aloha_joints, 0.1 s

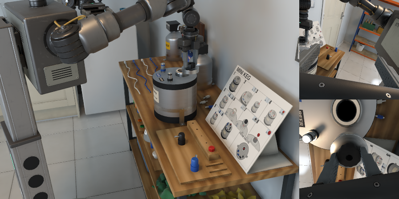R joints 106 5 -119 63 -73 27 -124, 634 -134 286, -1 0 -100, 100 2 -1, 43. L joints 30 53 10 128 -65 45 -96, 376 229 487, -4 -99 -11, -100 3 7, 110. Torso joints 796. Camera -233 -1286 833, 44 78 -45, 86 -51 -5
[0.518, 0.925, 0.167, 2.233, -1.127, 0.789, -1.677, 1.00, 1.852, 0.092, -2.081, 1.096, -1.275, 0.477, -2.162, 0.39, 0.796]

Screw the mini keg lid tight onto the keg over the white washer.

[0.522, 0.925, 0.169, 2.236, -1.125, 0.789, -1.669, 1.00, 1.824, -0.144, -2.328, 0.724, -1.201, 0.750, -2.293, 0.30, 0.795]
